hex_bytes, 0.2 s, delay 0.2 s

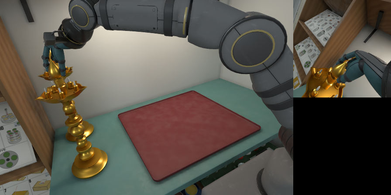R -279 120 447, -40 91 5, -72 -35 60, 13, tips -1 19 105, 25 52 105, 6 37 59. Base. Camera 1378, -5 47 88, 100 10 0

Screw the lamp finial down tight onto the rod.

800800800800800800F4482D8047F17E580A800800800800800800800
